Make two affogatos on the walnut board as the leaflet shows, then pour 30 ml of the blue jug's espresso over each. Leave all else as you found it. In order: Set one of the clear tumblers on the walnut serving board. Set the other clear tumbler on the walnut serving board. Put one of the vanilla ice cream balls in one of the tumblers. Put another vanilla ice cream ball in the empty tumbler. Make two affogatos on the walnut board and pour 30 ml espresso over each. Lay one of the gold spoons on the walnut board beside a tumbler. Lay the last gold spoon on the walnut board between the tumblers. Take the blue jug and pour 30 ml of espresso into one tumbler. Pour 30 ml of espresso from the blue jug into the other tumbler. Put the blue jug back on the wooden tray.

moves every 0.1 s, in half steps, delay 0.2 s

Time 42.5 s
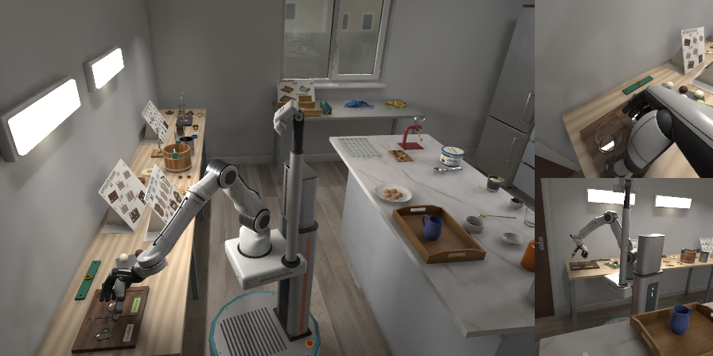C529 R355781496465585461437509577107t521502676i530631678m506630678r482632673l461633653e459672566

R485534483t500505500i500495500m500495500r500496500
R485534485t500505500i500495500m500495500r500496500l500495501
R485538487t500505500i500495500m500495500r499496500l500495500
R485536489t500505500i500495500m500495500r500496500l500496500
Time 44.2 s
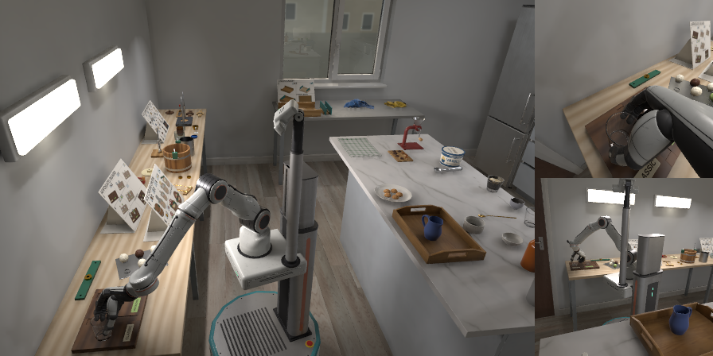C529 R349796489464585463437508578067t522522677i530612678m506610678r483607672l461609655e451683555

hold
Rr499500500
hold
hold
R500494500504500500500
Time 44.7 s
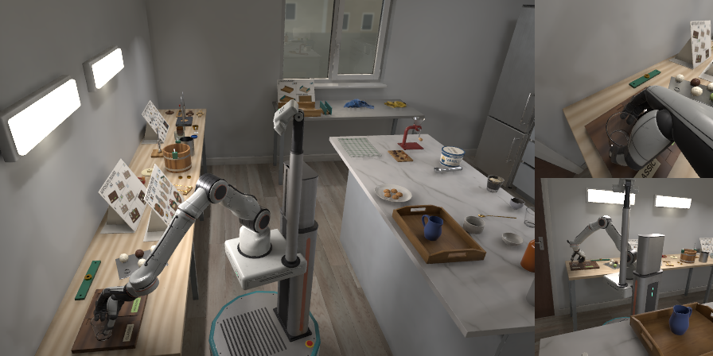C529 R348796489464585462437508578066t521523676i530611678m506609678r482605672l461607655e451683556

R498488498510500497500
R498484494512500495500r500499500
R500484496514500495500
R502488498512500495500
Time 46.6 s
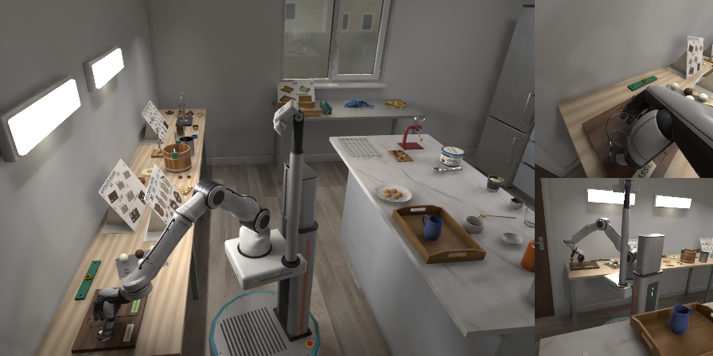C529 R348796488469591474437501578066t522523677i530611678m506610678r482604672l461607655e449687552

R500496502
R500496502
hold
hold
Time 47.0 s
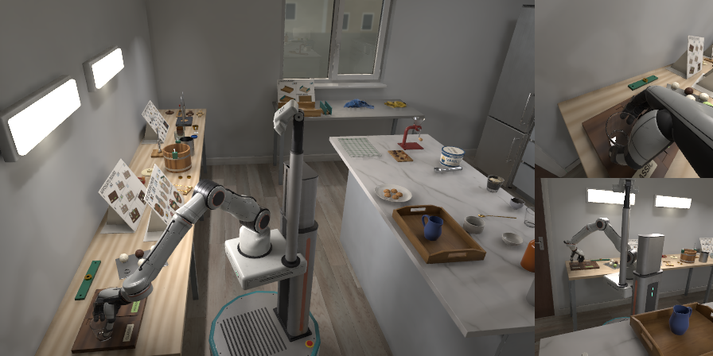C529 R348797488469591474437501578066t522523677i530611678m506609678r482604672l461607655e449687551

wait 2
Rt500513498i499492499m501495499
Rt500506500i499496500m500498500
R502496504t500499500i501500500m499500500
R502494504i500501500m500501500r500501500l500501500
Rt500499500i500502500m500502500r500502500l500502500
R500492502t500499500i500502500m500503500r500503500l500503500
R500486502t500497500i500503500m500503500r500504500l500504500
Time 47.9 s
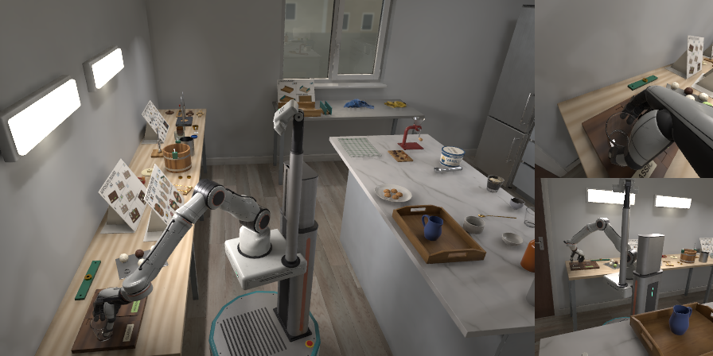C529 R348797488469591474437501578069t522520677i531612678m505610678r482604672l461607655e449687552

R500462504500502500500t500491500i500508500m500508500r500514500l500513500
R503436514502506500500t500485499i500513500m500513500r500518500l501515500
R507426546502512498500t500485499i500510500r500516500l501512499
R514438581502518498500t500493500i500504500
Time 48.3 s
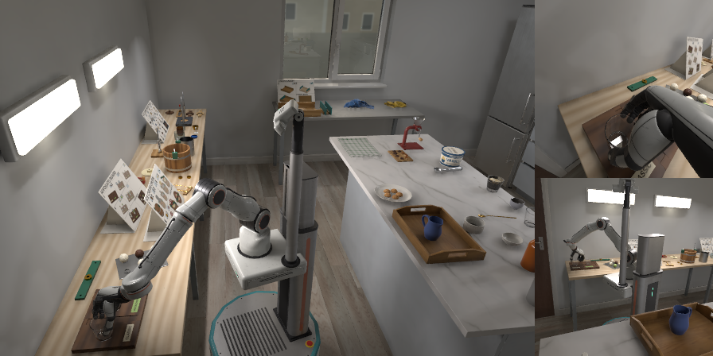C529 R348793489469591474437501578079t521516677i530617678m505615678r482611673l460614656e450686553

R515466609504522498500t500501500l500502500
R516488621504522496500l500501500
R516500623504522496500t500503500l500502500
R516498625506522498500l500502499
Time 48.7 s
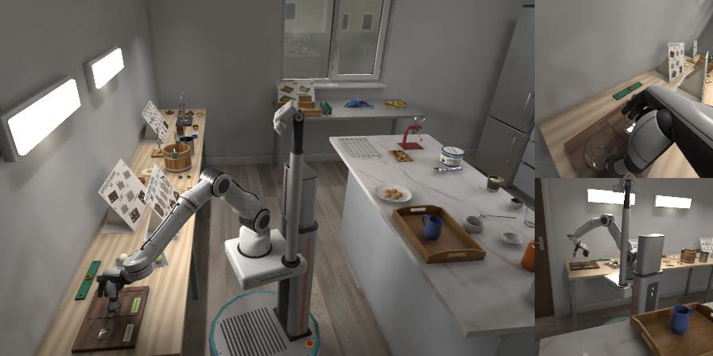C529 R351781504467592480447500585101t521504677i530626678m505626678r482627673l461627655e454677561

R519498627506522498500
R518500625506522496500
R519500627506524496500
R518500625506524496500
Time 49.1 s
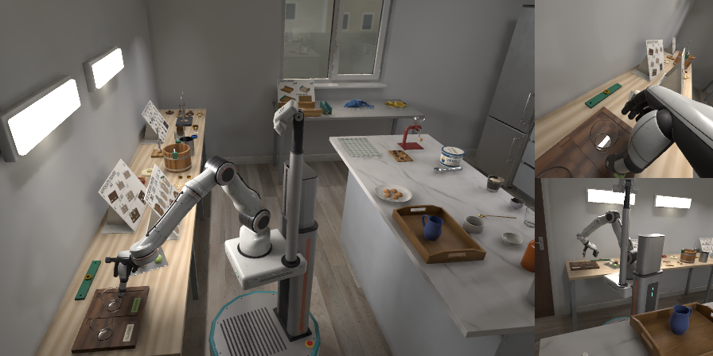C529 R354780530466593486461499592098t522506677i530626678m505626678r482627673l462625655e458670572

R518500625506522496500
R516500623506522496500
R516500623506524498500
R518500623506524498500
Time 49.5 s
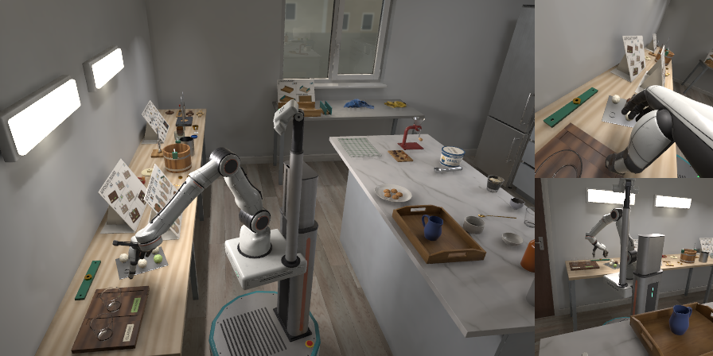C529 R358780557467594494476498597098t522507677i530626678m505626678r482627673l462624656e461666581

R518500623506524498500
R516502625506524496500
R516514619506522496500
R516528611506522498500
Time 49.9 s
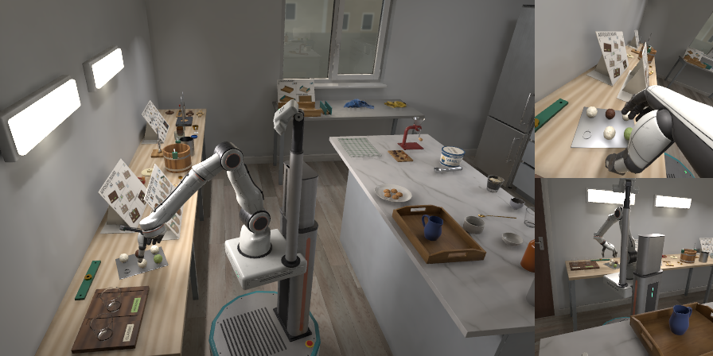C529 R362780584469595502492496600098t522507677i530626678m505626678r482627673l462624656e464663589

R514542593506520498500
R511550575506518498500
R507546550504514500500
R506536528504508500500
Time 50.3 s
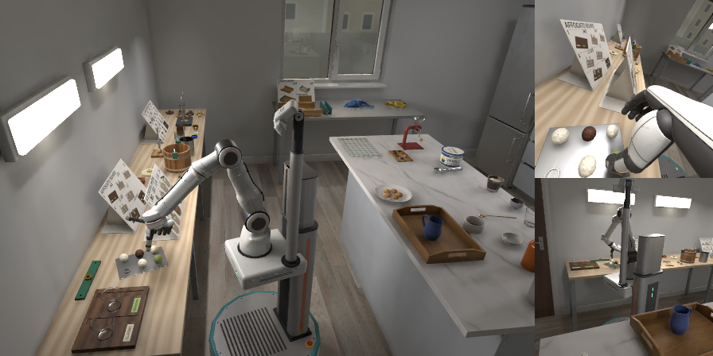C529 R365786607472596508507493600098t522507677i530626678m505626678r482627673l462624656e462663593

R505520514
hold
R502500502
hold
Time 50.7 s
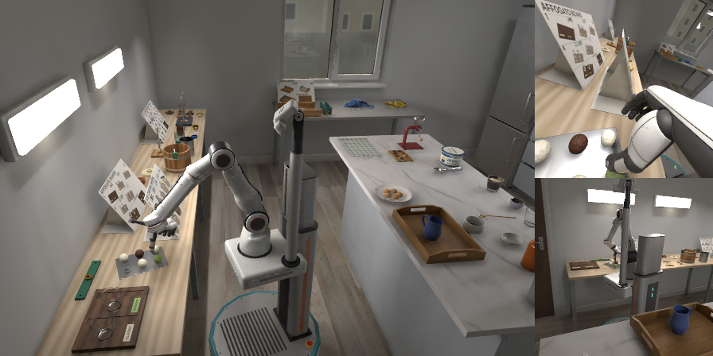C529 R366794615474596512513491599098t522507677i530626678m505626678r482627673l462624656e456666593

hold
hold
R500500498
hold
hold
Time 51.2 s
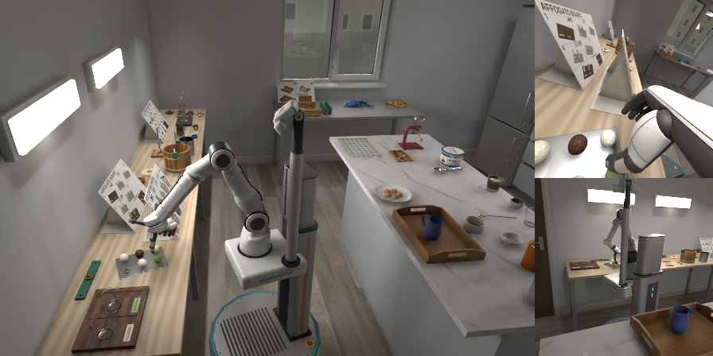C529 R366794615474596512513491599098t522507677i530626678m505626678r482627673l462624656e456666593

hold
Rt500522500i500486500m500489500r500487500l493503499
Rt500524500r497491502l498487503
Ri500487500m500489500r496486499l498487503
Ri500489500m500490500r498486498l499487502
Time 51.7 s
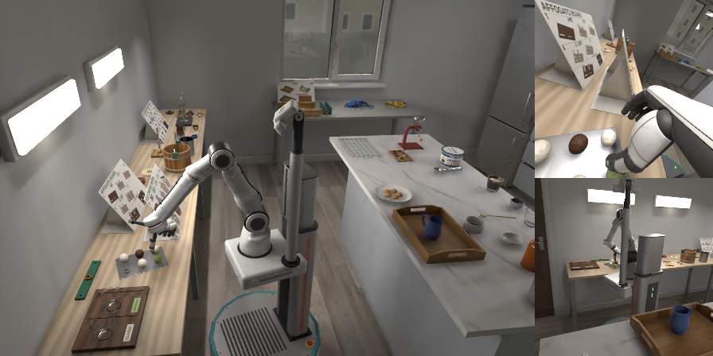C529 R366794615474596512513491599089t521512677i530622678m505623678r482624673l461623656e455666593

Ri500490500m500490500r500487498l499487501
Rm500491500r501487497l500487501
Rr502487497l501487500
Rr502489497l502488499
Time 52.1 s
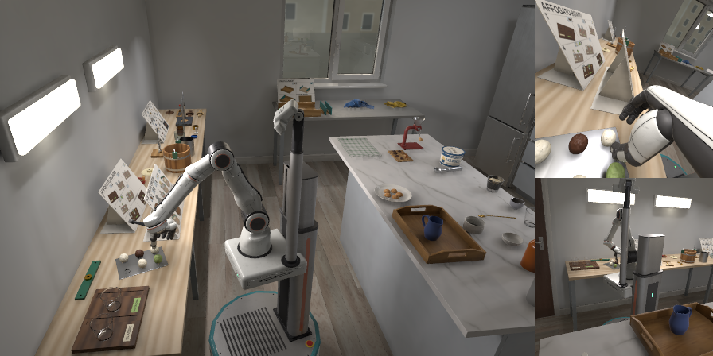C529 R366794615474596512513491599054t522530677i530605678m505608678r479605672l460599660e455666593

Rr501490498l503488499
Rr501491498l502492499
Rr501491499
Rr501491498l500501500
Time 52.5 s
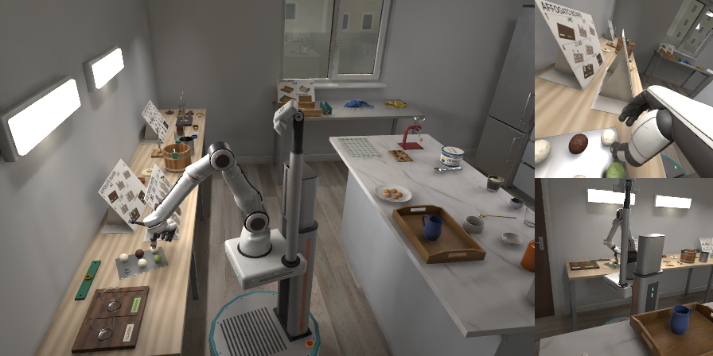C529 R366794615474596512513491599050t522531677i530602678m505603678r481590668l462583660e455666593

R500502500r501495499l499503500
R490514501r501495498
R478530501r501495499l499503501
R476540504r501495499l499503501
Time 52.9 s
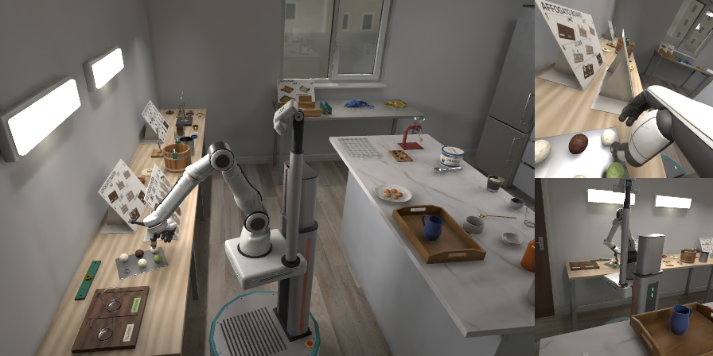C529 R366794615474596512514491599050t522531677i530602678m505603678r482579666l463578659e455666593

R484544505r501495499
R488542507r501495498l499501500
R492536507r500494498l499503500
R496522504r500495498l499503501
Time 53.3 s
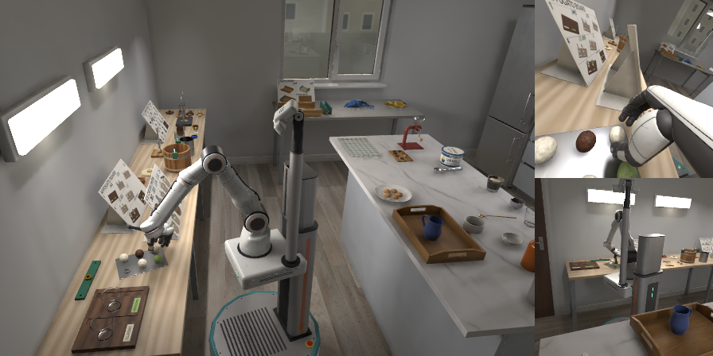C529 R361802615474596512514491599050t522531677i530602678m505603678r483573664l463579659e447670591

Rr501495498l499503501
Rr501495498
hold
Rl499503500
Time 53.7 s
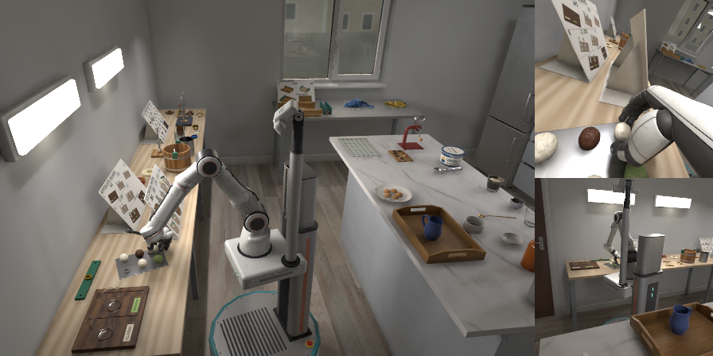C529 R360808616474596512514491599050t522531677i530602678m505603678r484566662l462581659e443673591

Rr500499499l499503500
Rt499508501i500496501m500496501
Rl499503501
Rt500509500m500496501l499503501
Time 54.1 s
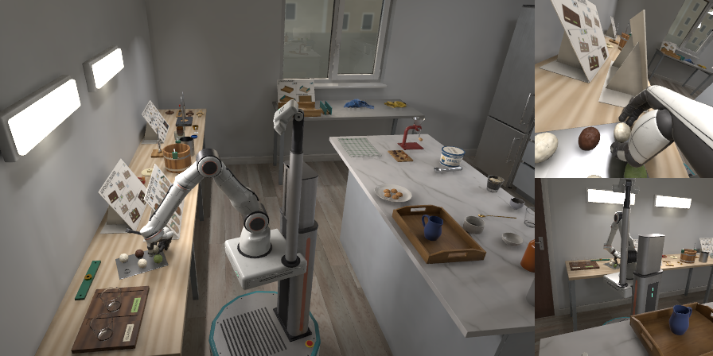C529 R360808616474596512513491599050t522531677i530602678m505603678r484563660l464578659e443673591

Rt500507499i500496500m500495500
Ri500495500m500494499l499501500
Rt500506499m500494499l499503500
Rt501508499i500495500m500494499l499503501
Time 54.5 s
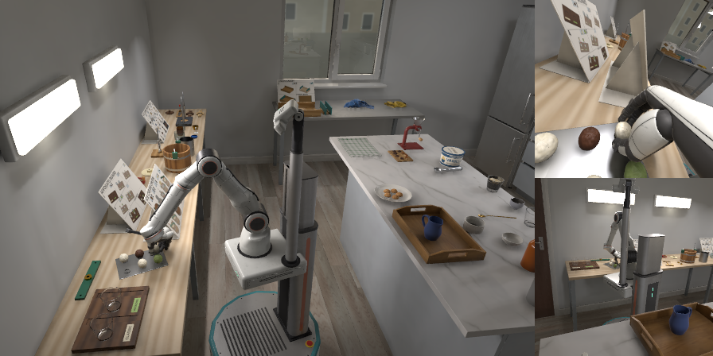C529 R360808616474596512513491599036t521540677i530598679m505598680r484562660l463579659e443673591

Rt500503499i500494499l499503501
Rt500499500i500494499
Rt500497501i500495499
Rl499503500
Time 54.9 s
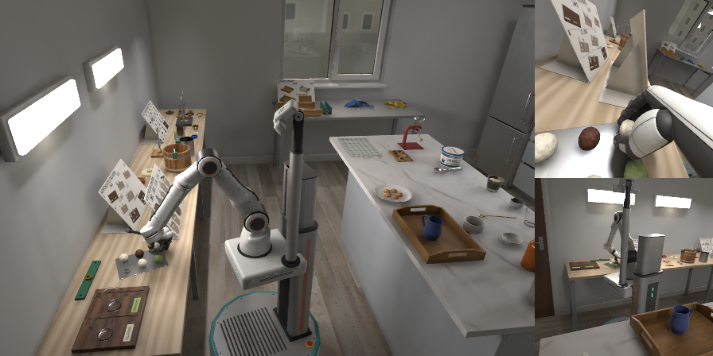C529 R360808616474596512513491599023t522547676i530591679m505591679r484562660l463580659e443673591

Rl499503500
hold
Rl499503501
R500482498l499503501
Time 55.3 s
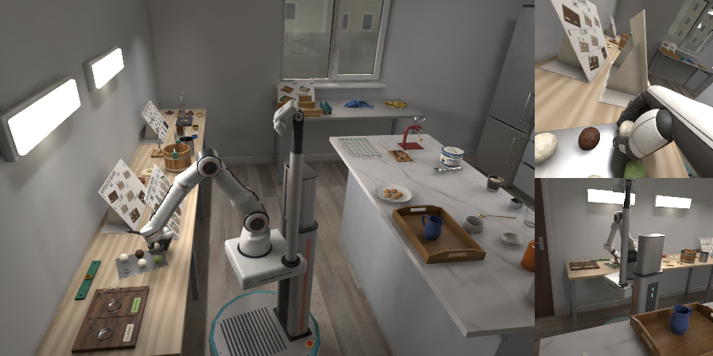C529 R360808616474596512513491599024t521543677i530586678m505590679r484562660l464578659e443673591

R500452494500498500500l499503501
R498426476500492500500l499501500
R499416452500486500500
R495416430500484500500l501498499
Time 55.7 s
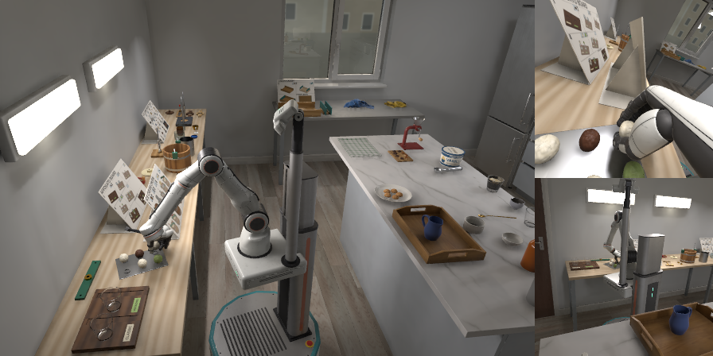C529 R360803615473596512513491599024t522543677i530586678m505590679r484562660l463580659e446671591

R492424416500482498500l502496499
R492438406498482498500l502495499
R493456396498480500500l502495499
R491474390500480500500l501497499
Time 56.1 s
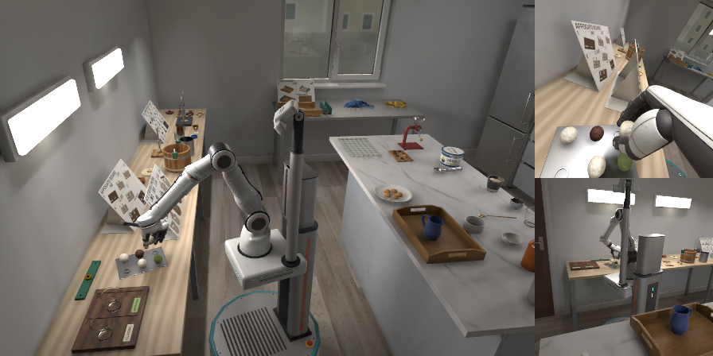C529 R358785601473596509501491600024t522543677i530586678m505590679r484562660l463578658e457666590

R490488384500480500500l500500499
R490498384498480498500l500500499
R490502386498480498500r500500501l501497499
R490500384498480500500l502495498
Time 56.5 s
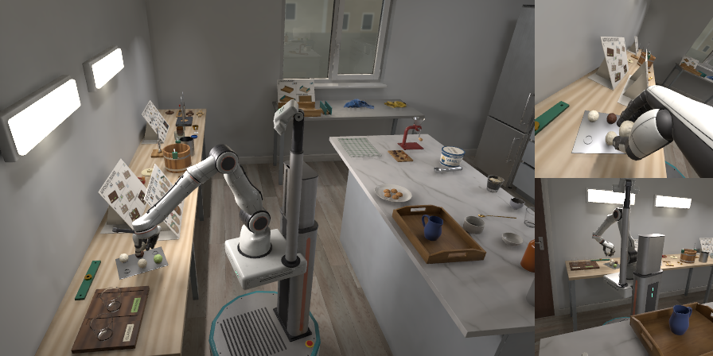C529 R357779581472596506489490599024t522543677i530586678m505590679r484562660l465573657e459666585

R490500382498480500500r500499501l502495498
R492500384498480500500
R490502386496480500500r500500499l502498499
R490500382496480500500l502498499
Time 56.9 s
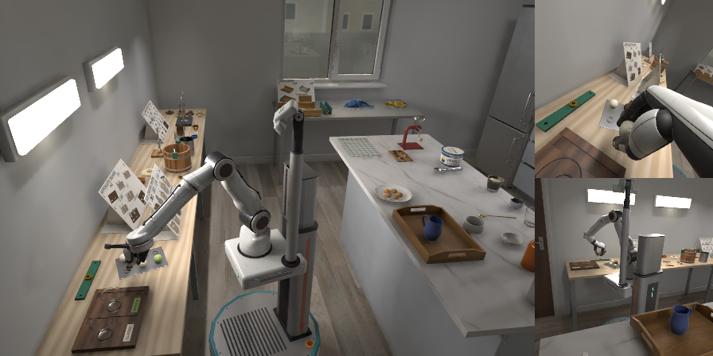C529 R354779552472596502473490596024t522543677i530586678m505590679r484562661l466569655e456670575

R490500384498480498500
R490500386498480498500
R490500386498480500500l501499499
R490500386498480500500
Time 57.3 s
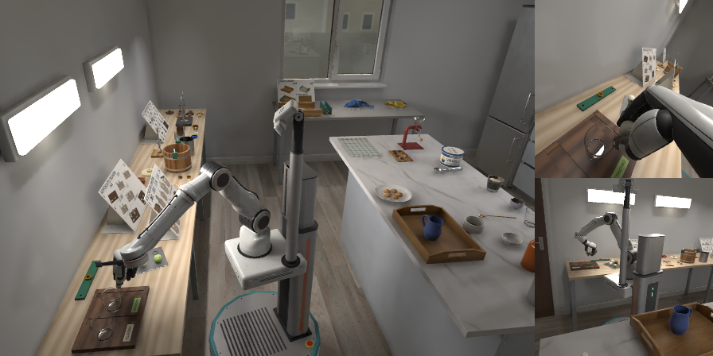C529 R352779526473596498460491591024t522543677i530586678m505590679r484562660l467567654e452676565

R490500388496480500500l501499499
R491504398496482500500l501498499
R492508412496484502500l501498499
R494518436498486502500l501498499
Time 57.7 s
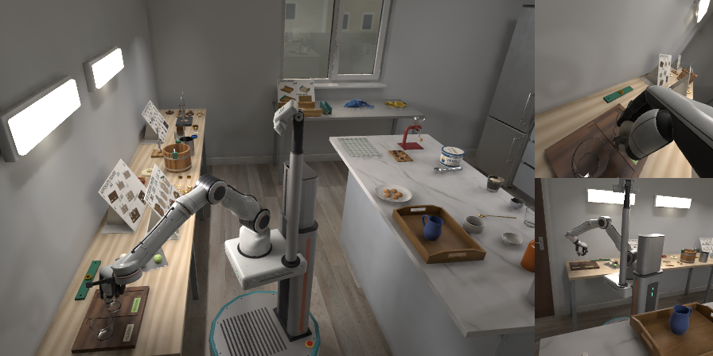C529 R349779501474596494448491585024t522543677i530586678m505590679r484562660l468566653e449685554

R496528464498490500500
R497526488l501499499
hold
Rt500499500l501499499
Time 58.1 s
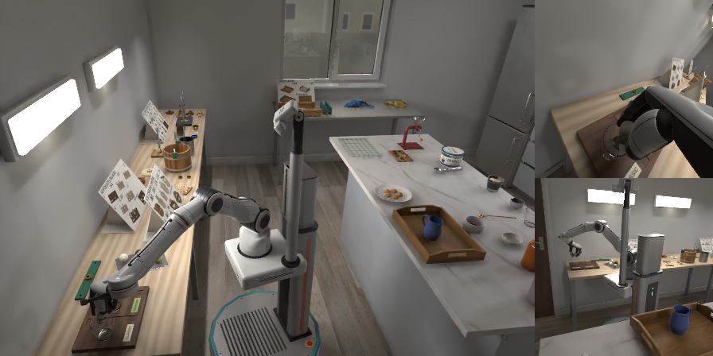C529 R348783487475597492440491580024t522543677i530586678m505590679r484562660l468564652e447692547

Rl502499499
hold
Rl501499499
Rl501499499
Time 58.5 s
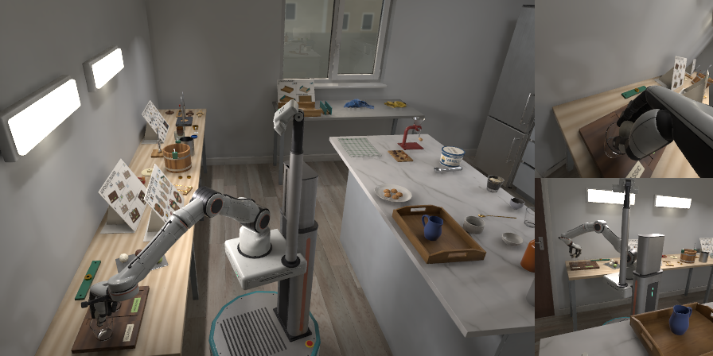C529 R348784486475596491440492579024t522543677i530586678m505590679r484562660l469562651e447693547

R500496504l501499499
Rl501499499
Rl501499499
Rl501499499
Rl501499499
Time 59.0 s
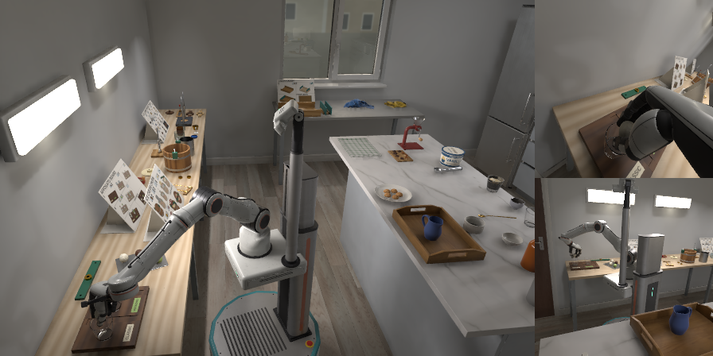C529 R348784486475596491440492579025t522542677i530586678m505590679r484562660l470560649e447692547

Rt500489500i499504500m501504499l501499499
Rl501499499
Rt499488500i499504500m500504499l501499499
Rt499492501i500504500m500504500l501499499
Rt500496500m500505500l501499499
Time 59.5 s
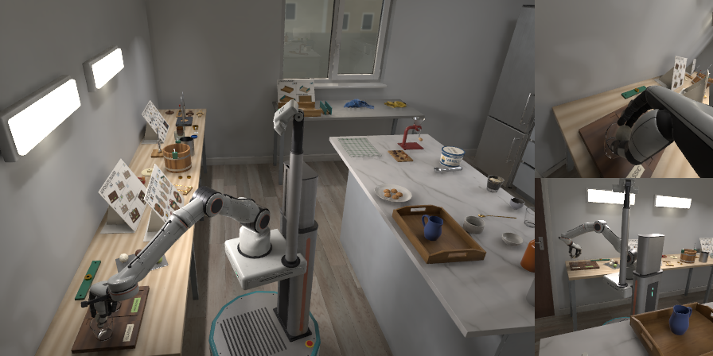C529 R348784486475596491440492579038t521532677i529590678m506594678r484562660l470559648e447692547

Rt500499500i500504500m500505500l501499499
Rt500501500i500504500m500505501l501499499
Rt500502500l501499499
Ri500504500m500502500l501499499
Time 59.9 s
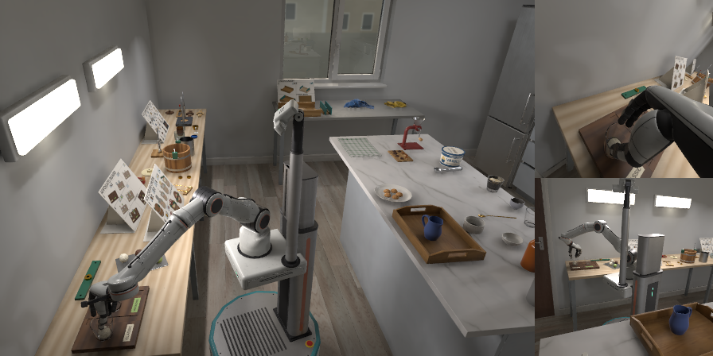C529 R348784486475596491440492579049t521527678i529594678m506600678r484562660l471558647e447692547

Ri500504500l501499499
Ri500504500l501499499
Ri500503500
Rl500500499
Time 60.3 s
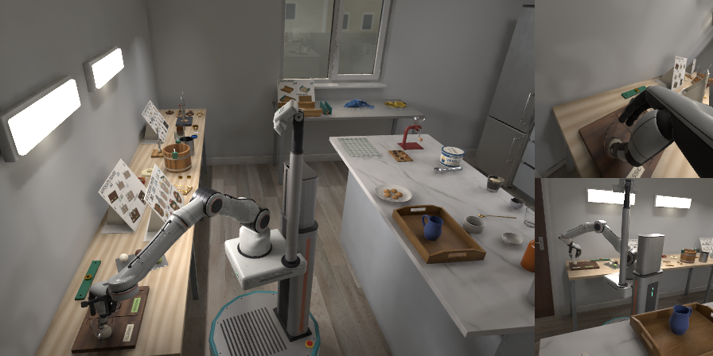C529 R348784486475596491440492579051t521529678i529600678m506602678r484562660l472556645e447692547

Rl500500499
Rl500499499
Rl501499498
Rl501499498
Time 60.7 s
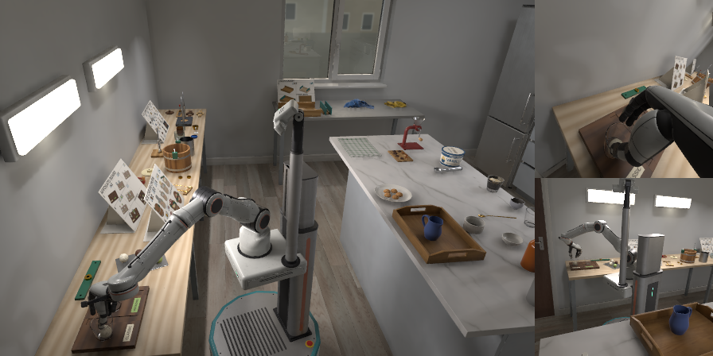C529 R348784486475596491440492579052t521529678i529602678m506603678r484562660l472556644e447692547

Rl501499498
R499494512500502500500l500498498
R496482532500508500500l500498498
R492474561498516502500l500498498
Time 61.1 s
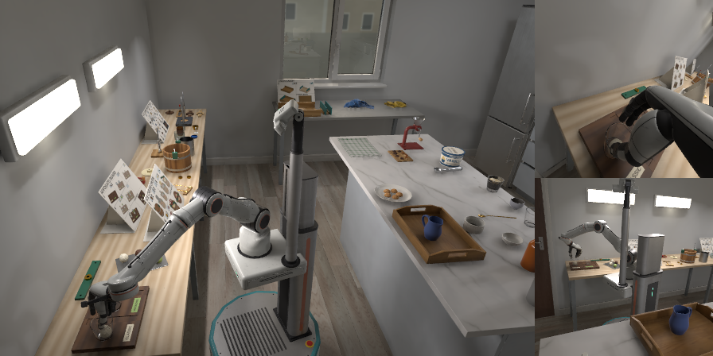C529 R348784486475596491440492579052t521529678i529602678m506603678r484562660l473554641e447692547

R486480593498526502500l500499498
R482494615500530500500l500499498
R478498626502532500500l500499498
R480498626502532500500l500498498
